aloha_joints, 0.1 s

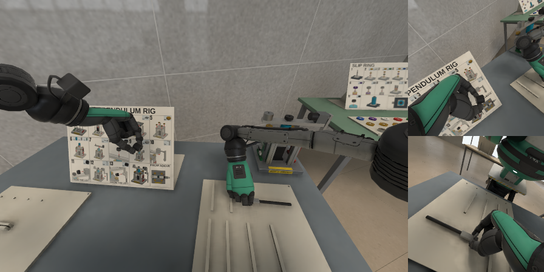R joints 107 17 -109 75 122 -105 -119, 459 -96 788, -1 -24 -97, -100 1 1, 3, tips 14 32 125, 16 56 126, 6 44 67, -10 41 59, -21 40 54. L joints 138 86 -105 127 93 -64 39, 472 235 978, -4 -26 -97, -98 17 -1, 5, tips 15 -33 124, 16 -62 125, 7 -44 65, -10 -41 58, -22 -41 53. Torso joints 154. Base. Head 6 21. Camera 203 10 1209, 81 10 -57, 10 -99 -3
[2.408, 1.505, -1.840, 2.223, 1.629, -1.120, 0.673, 0.05, 0.015, -0.033, 0.124, 0.016, -0.062, 0.125, 0.007, -0.044, 0.065, -0.010, -0.041, 0.058, -0.022, -0.041, 0.053, 1.859, 0.305, -1.897, 1.316, 2.125, -1.826, -2.076, 0.03, 0.014, 0.032, 0.125, 0.016, 0.056, 0.126, 0.006, 0.044, 0.067, -0.010, 0.041, 0.059, -0.021, 0.040, 0.054, 0.154, 0.000, 0.000, 0.000, 0.107, 0.362]

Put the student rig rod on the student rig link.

[2.408, 1.505, -1.840, 2.223, 1.629, -1.120, 0.673, 0.00, 0.016, -0.039, 0.122, 0.016, -0.056, 0.123, 0.006, -0.044, 0.066, -0.010, -0.042, 0.058, -0.022, -0.041, 0.053, 1.892, 0.317, -1.882, 1.340, 2.149, -1.850, -2.056, 0.00, 0.015, 0.039, 0.123, 0.017, 0.048, 0.123, 0.006, 0.044, 0.065, -0.010, 0.042, 0.058, -0.021, 0.040, 0.053, 0.154, 0.000, 0.000, 0.000, 0.107, 0.362]
